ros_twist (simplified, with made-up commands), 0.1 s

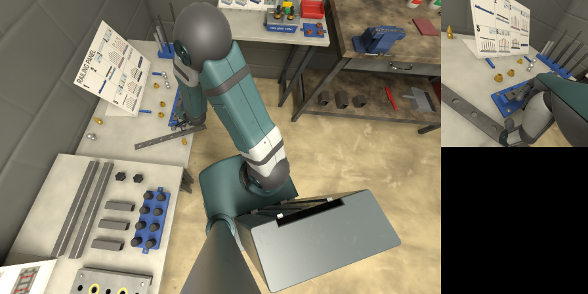R 448 243 85, -2 31 -95, 99 12 1, 25, tips 16 19 108, 16 74 108, 6 44 72. Base. Camera -7 157 814, 35 -10 -93, -28 -96 0

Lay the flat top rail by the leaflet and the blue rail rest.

twist: {linear: {x: -0.047, y: -0.138, z: -0.145}, angular: {x: 0.03, y: 0.03, z: -0.21}}
gripper: {position: 0.025}
thumb: {thumb_x: -0.001, thumb_y: -0.069, thumb_z: 0.001}
index: {index_x: -0.014, index_y: 0.073, index_z: 0.010}
middle: {middle_x: 0.000, middle_y: 0.001, middle_z: 0.039}
cmd_vel: {linear: {x: 0.000, y: 0.000}, angular: {z: 0.00}}
